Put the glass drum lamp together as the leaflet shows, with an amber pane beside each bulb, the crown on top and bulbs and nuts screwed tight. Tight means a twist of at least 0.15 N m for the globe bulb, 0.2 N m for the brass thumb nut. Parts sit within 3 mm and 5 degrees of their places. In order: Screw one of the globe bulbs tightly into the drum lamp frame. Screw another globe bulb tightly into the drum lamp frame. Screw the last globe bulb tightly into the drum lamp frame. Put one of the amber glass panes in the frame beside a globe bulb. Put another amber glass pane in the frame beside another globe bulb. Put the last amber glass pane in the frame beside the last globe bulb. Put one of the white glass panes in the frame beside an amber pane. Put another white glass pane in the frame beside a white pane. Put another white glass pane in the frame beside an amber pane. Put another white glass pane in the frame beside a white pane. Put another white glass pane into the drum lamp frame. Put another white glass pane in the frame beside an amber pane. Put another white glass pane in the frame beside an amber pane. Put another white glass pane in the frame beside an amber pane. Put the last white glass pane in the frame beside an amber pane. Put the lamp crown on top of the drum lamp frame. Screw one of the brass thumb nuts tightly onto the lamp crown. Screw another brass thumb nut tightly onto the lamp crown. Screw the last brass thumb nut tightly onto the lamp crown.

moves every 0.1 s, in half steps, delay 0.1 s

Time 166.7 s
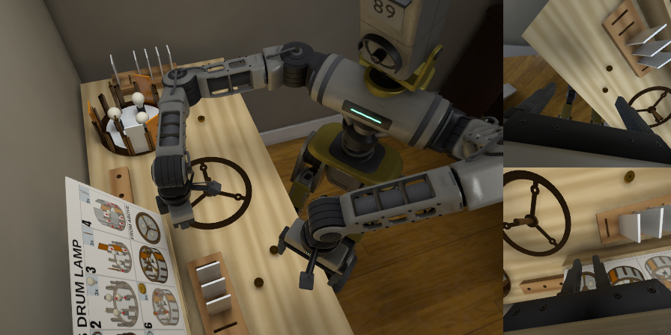C554 R466696347500600500534500406022e461651418 L536682317500600500416500555110e600595323

R560500395
R559502399
R548512416
R535522437
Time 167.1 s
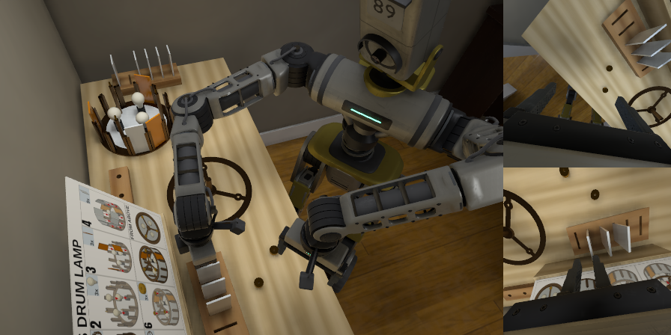C554 R481697322500600500535500406022e474651391 L536682317500600500416500555110e600595323

R519528464
R507526487
R500516498
hold
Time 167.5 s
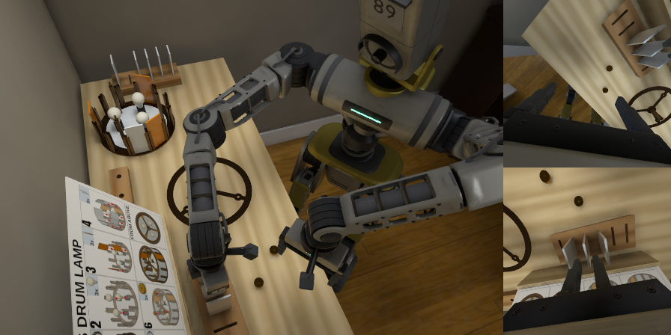C554 R484702315500600500535500406022e478652387 L536682317500600500416500555110e600595323

hold
hold
hold
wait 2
R500514500500498500500
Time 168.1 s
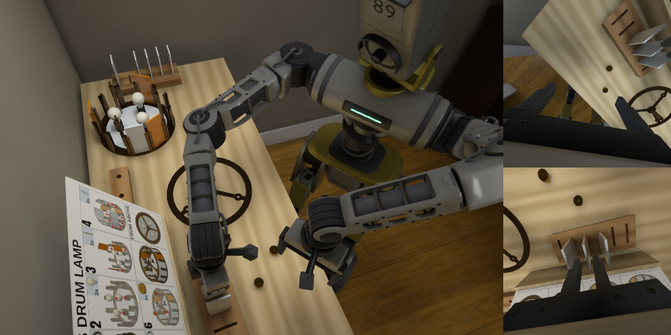C554 R484702315500600500535500406022e478653387 L536682317500600500416500555110e600595323

R498532500502498500500
R498544500
R500544500
R502534502
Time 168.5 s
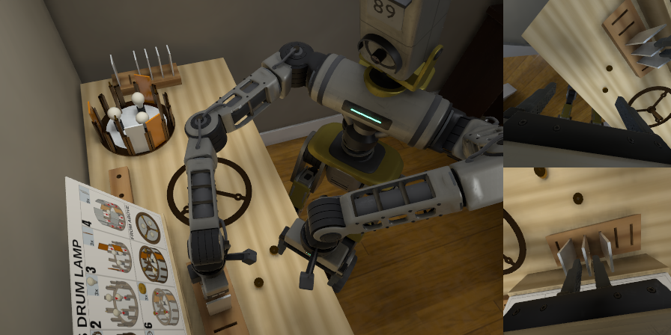C554 R484709315500600501536501407022e478655387 L536682317500600500416500555110e600595323

R500522500
hold
hold
hold
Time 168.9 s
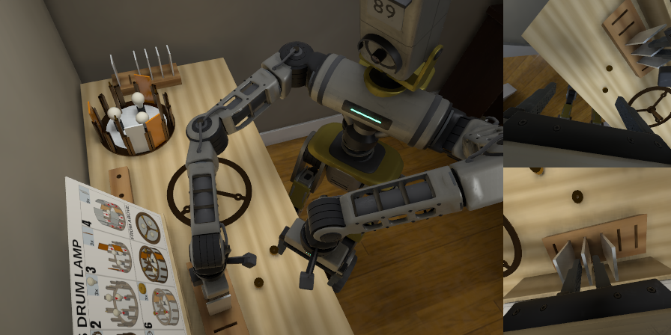C554 R484713315500600501536501407022e479657387 L536682317500600500416500555110e600595323

R500500500500500500478
hold
hold
R500500500
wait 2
R500480500
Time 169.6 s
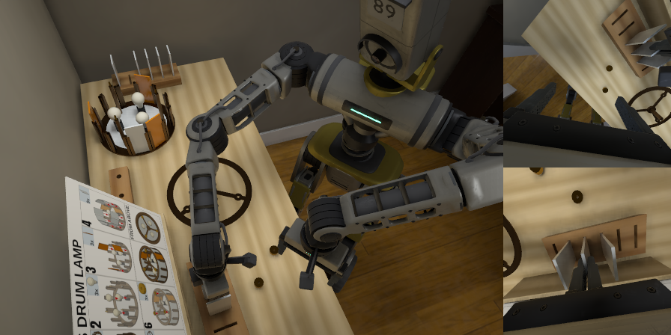C554 R484713315500600501536500407005e479657387 L536682317500600500416500555110e600595323

R500456500
R500430500
R500416500
R500410500
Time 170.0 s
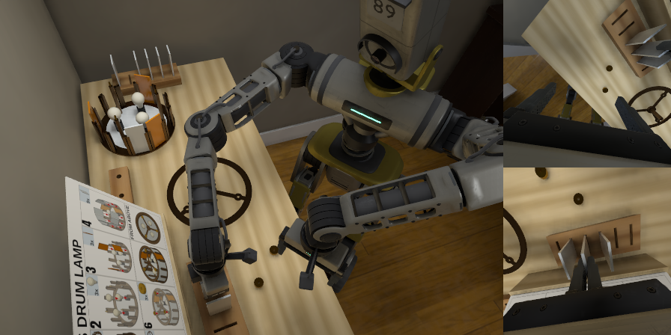C554 R484705315500600500536500407005e478654387 L536682317500600500416500555110e600595323

R500410500
R500410502
R498410504
R491412513500502500500e496444506
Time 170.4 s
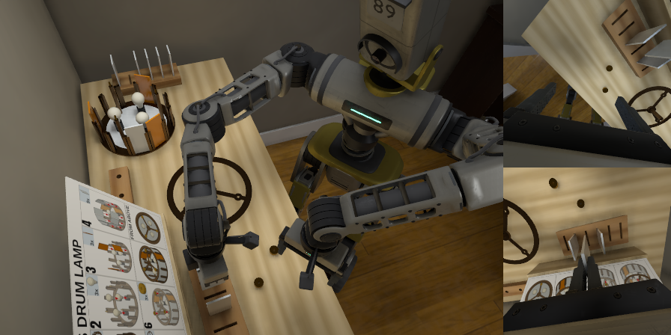C554 R484685316500600501536501407005e478644386 L536682317500600500416500555110e600595323

R480418526e486434525
R463432549500506500500e469440548
R449446572500510500500e457454569
R434468589500512500500e448470590
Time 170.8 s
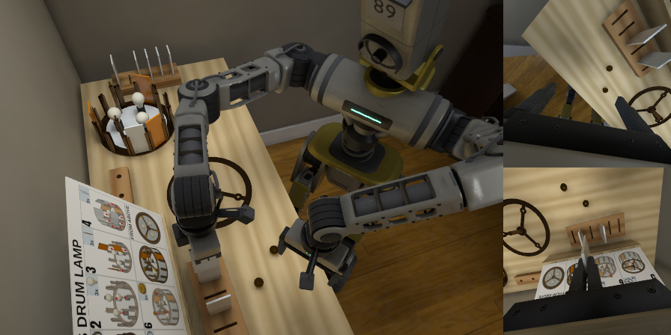C554 R480668321500600500534500406005e475631391 L536682317500600500416500555110e600595323

R429488597500514500500e449482602
R427498602502514498500e457492601
R425500604502514498500
R425500602500514500500
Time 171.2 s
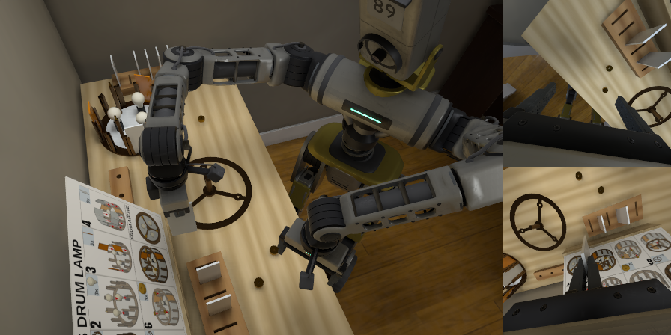C554 R465664342500600500524500403005e464627412 L536682317500600500416500555110e600595323

R425498602500514502500
R425498602502512500500
R425498602502512500500
R427500602500514500500
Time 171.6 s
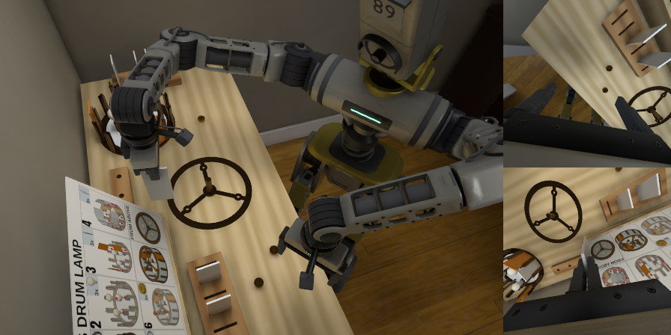C554 R449664364500600500514500401005e460630432 L536682317500600500416500555110e600595323

R427500602500514500500
R425500602500514500500
R425500600500514502500
R427500602502514502500
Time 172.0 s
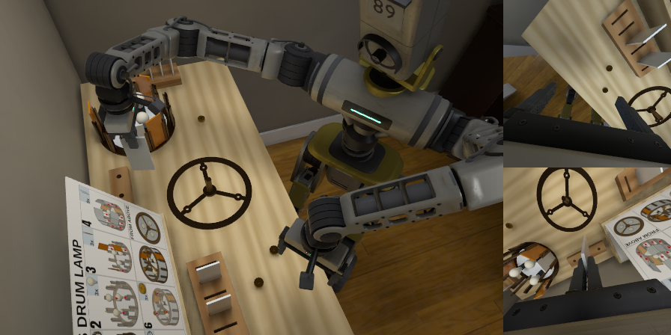C554 R433664387500600500504500400005e460633449 L536682317500600500416500555110e600595323

R427498602502514500500
R425498602500512500500
R425500600500512502500
R425506600500514502500
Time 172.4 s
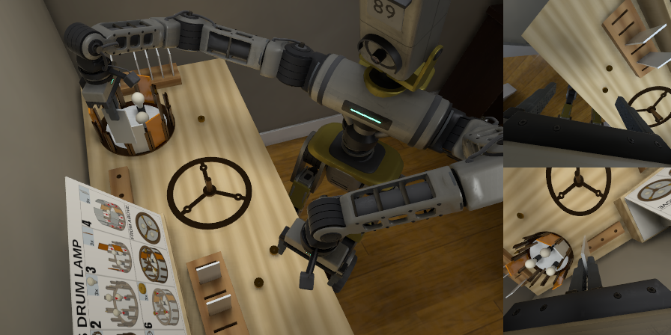C554 R417664409501600500494500400005e462635458 L536682317500600500416500555110e600595323

R429516597500514502500
R436544587500512502500
R447570570500510500500
R465582543
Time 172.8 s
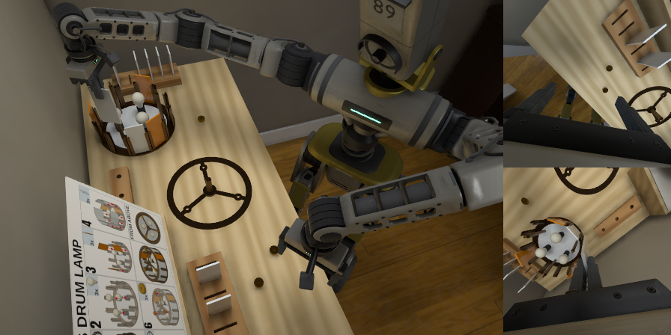C554 R402668430500600499484499401005e463637461 L536682317500600500416500555110e600595323

R483580517502502502500
R496560504
R500536500
R500516498
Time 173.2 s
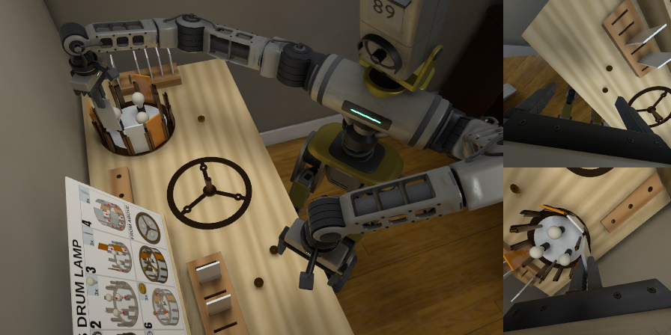C554 R398684436500600500482500402005e463640463 L536682317500600500416500555110e600595323

hold
hold
hold
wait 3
R500512502
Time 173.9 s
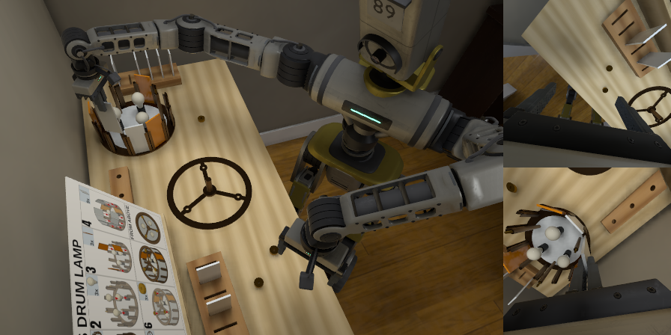C554 R397687436500600500481500402005e464641463 L536682317500600500416500555110e600595323

R502524502
R502528502
R500526500
R500526500
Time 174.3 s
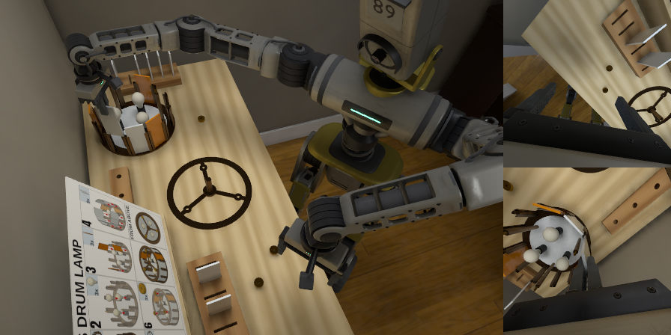C554 R398691436500600500481500402005e464641464 L536682317500600500416500555110e600595323

R500530500
R500546500
R500562500
R500562500e498504496
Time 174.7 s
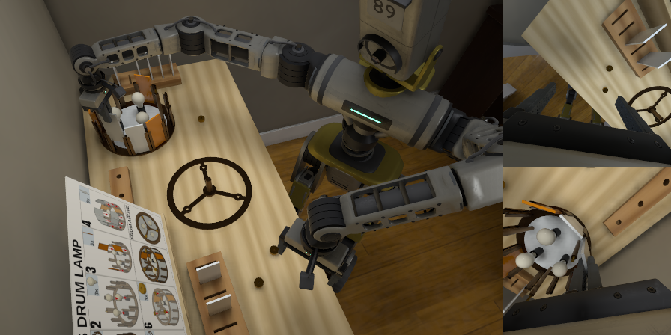C554 R398700436500600500481500402005e464643464 L536682317500600500416500555110e600595323

R500552500e498504496
R500536500e498504496
R500526500e498504498
R500518500
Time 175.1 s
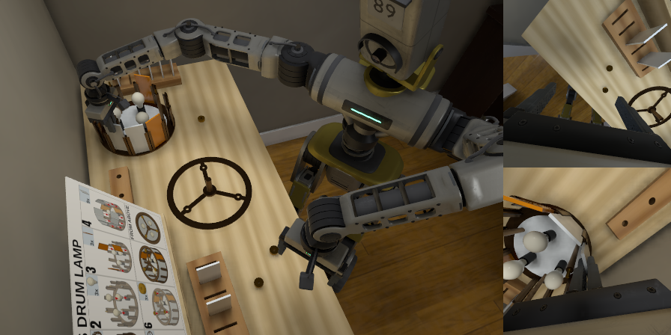C554 R398711436500600500481500402005e464644463 L536682317500600500416500555110e600595323

R500516500
R500510500
hold
hold
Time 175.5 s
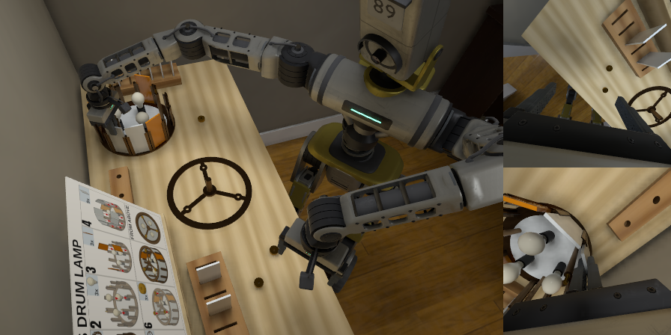C554 R398713436500600500482500402005e463645462 L536682317500600500416500555110e600595323

R500500500500500500510
hold
hold
R500496500
R500478500
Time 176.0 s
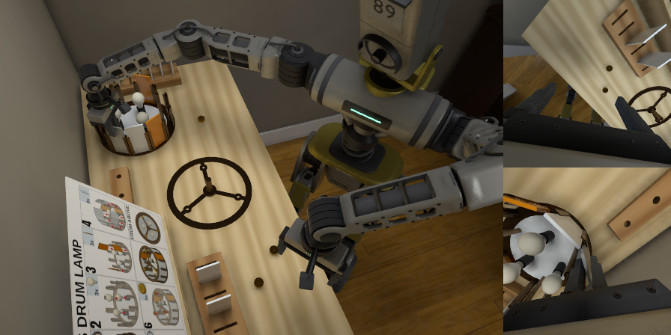C554 R398713436500600500482500402015e463645462 L536682317500600500416500555110e600595323

R500458498
R504436494
R513426483500498500500
R533442455500494500500
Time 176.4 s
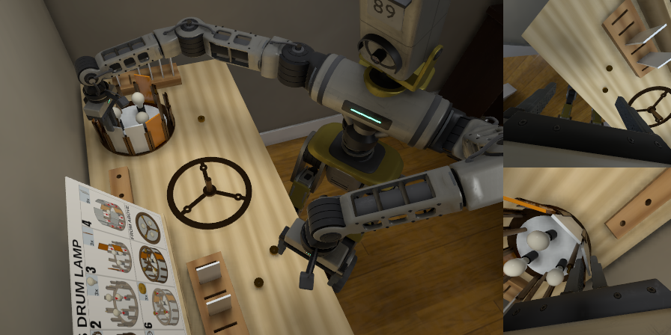C554 R398705435500600500482500402015e464643464 L536682317500600500416500555110e600595323

R553466424500490500507
R565486405500488500500
R571496399500488498500
R573502396500488498500
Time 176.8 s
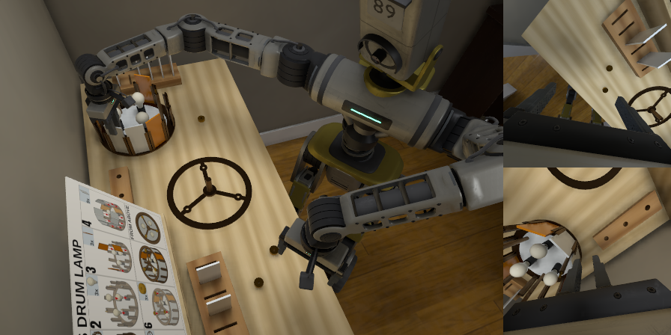C554 R408696421499600500488500401022e465642466 L536682317500600500416500555110e600595323

R575502396500488498500
R575500396500488498500e485492459 Le500500500
R573500396500486498500e484490449
R570500395498486500500e486492445
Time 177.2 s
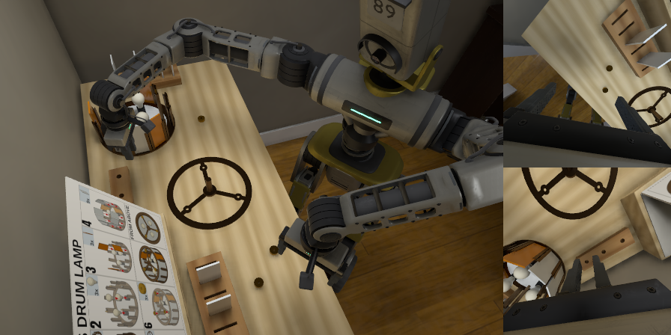C554 R424696398500600501497501400022e462641459 L536682317500600500416500555110e600595323

R573502396498488500500
R573500396500488500500
R573498396500488498500
R573500396500488498500
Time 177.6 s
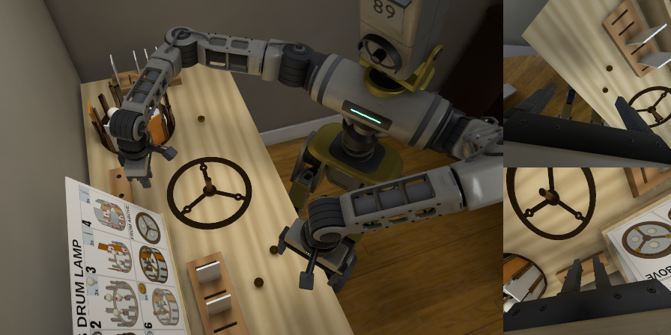C554 R439696376499600500507500400022e459640445 L536682317500600500416500555110e600595323

R571500399500486500500
R571500399498486500500
R571500397498488500500e517490401
R573500396500488500500
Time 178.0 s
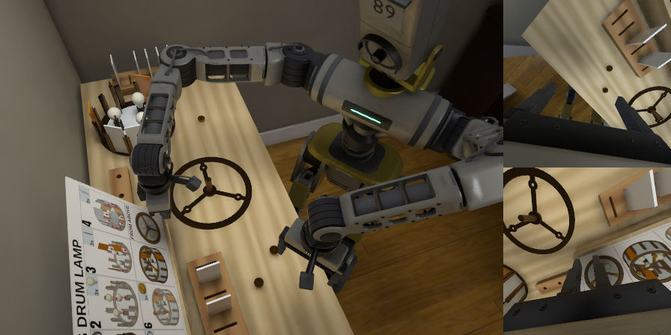C554 R455696353500600500516500401022e459640425 L536682317500600500416500555110e600595323

R573498396500488500500
R573500398498488500500
R571500397498488500500
R571500399498486500500
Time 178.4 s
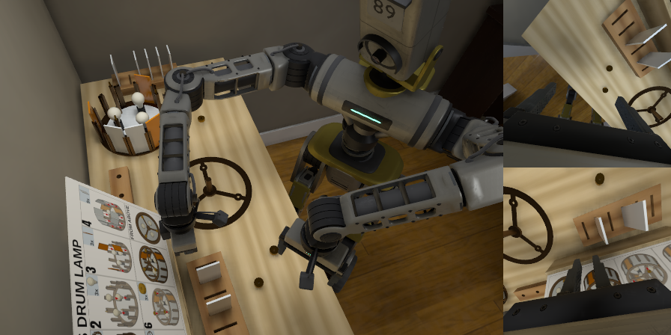C554 R470696331500600500525500403022e467639403 L536682317500600500416500555110e600595323

R569502403498488500500
R558512418498490500500
R543522437500492500500
R521528464
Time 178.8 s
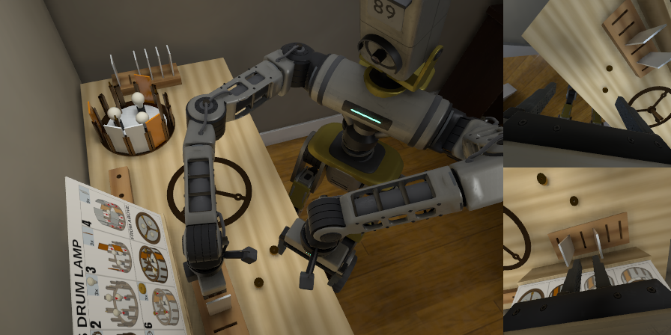C554 R485697310500600500534500406022e482640382 L536682317500600500416500555110e600595323

R507526487
R500516498
hold
hold
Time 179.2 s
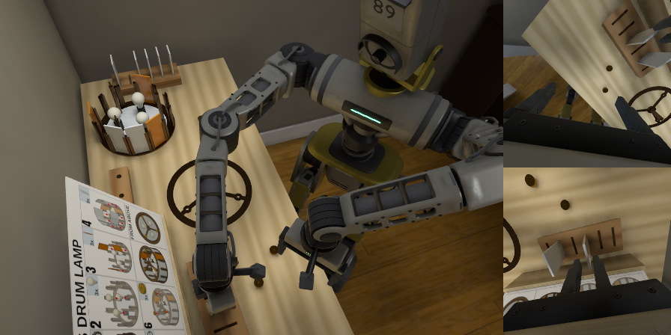C554 R488702306500600500535500406022e487643377 L536682317500600500416500555110e600595323

hold
hold
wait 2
R500516500
R498532500
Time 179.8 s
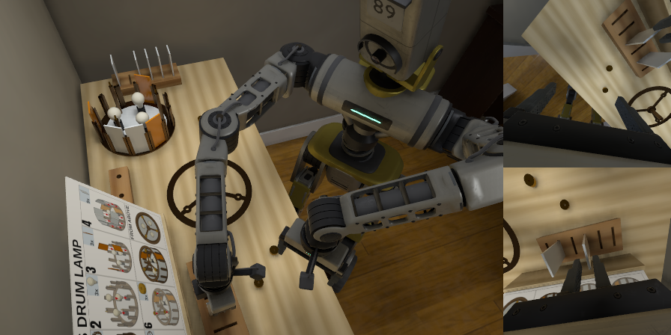C554 R488702305500600500535500406022e487643377 L536682317500600500416500555110e600595323

R498544500
R500544500498500502500
R500534500
R500522500
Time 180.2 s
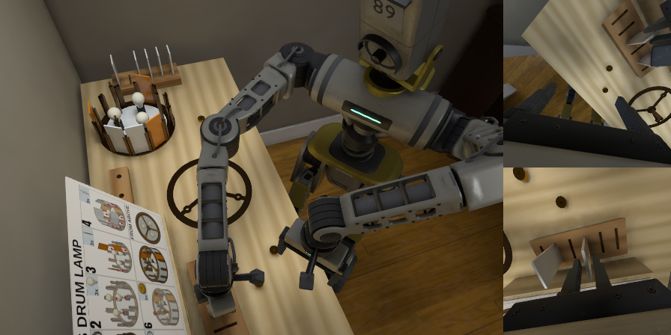C554 R488711305499600500535500406022e487647377 L536682317500600500416500555110e600595323

hold
R500504500
hold
R500500500500500500478
hold
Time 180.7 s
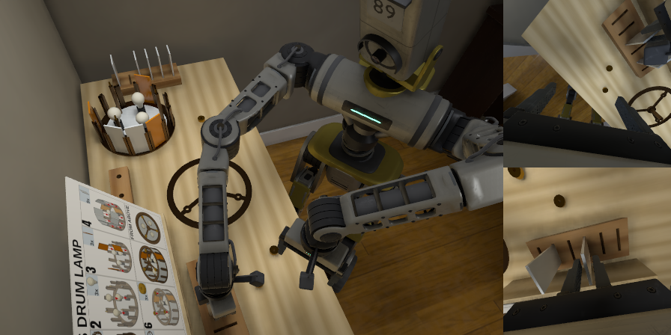C554 R488713306499600499535500406022e488649377 L536682317500600500416500555110e600595323

hold
hold
hold
hold
R500478500
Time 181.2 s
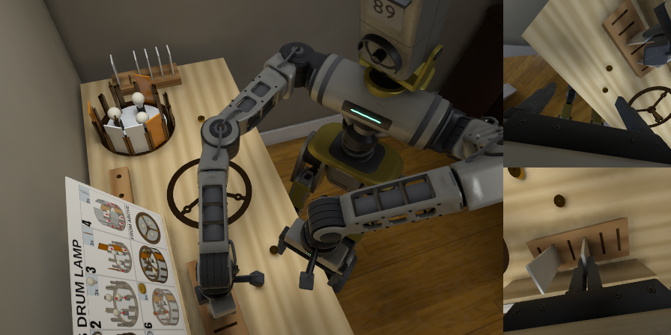C554 R488713306499600500535500406005e488649377 L536682317500600500416500555110e600595323

R500454500
R498430500
R500416500
R500408500
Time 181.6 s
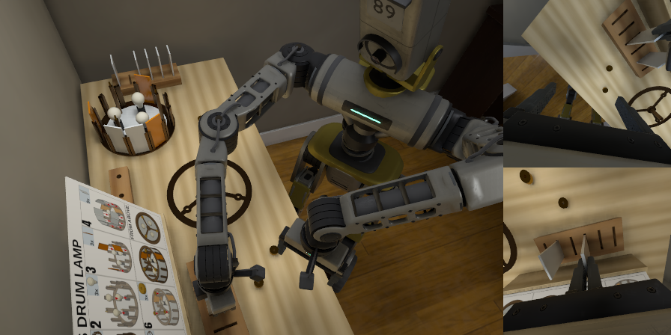C554 R488702305499600499535500406005e487644378 L536682317500600500416500555110e600595323

R500410502
R500410506500498500500
R501412514500494500500
R502420534500490500500
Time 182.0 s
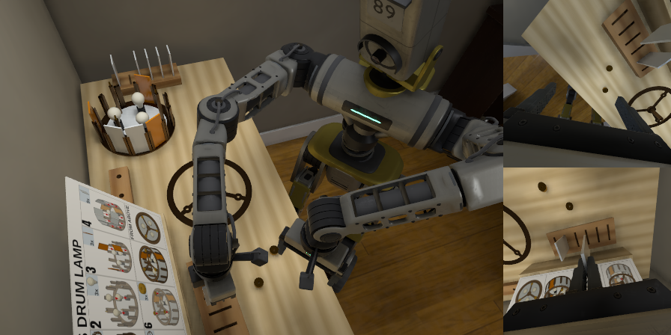C554 R488682306499600499536499407005e486634378 L536682317500600500416500555110e600595323

R502430556500484500500
R502448584502474500500
R504470608502468498500
R503486622502464498500
